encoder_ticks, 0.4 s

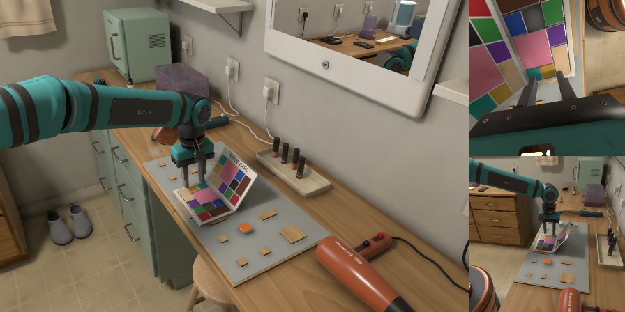R joints -33 8 103 0 69 -66, 612 364 44, 0 0 -100, -99 -17 0, 39. Base. Camera 393 -461 663, 32 78 -53, 93 -37 3
1667,2141,3215,2048,2837,1293,39,0,0,2048

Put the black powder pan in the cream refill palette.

1617,2223,3081,2045,2885,1736,39,0,0,2048
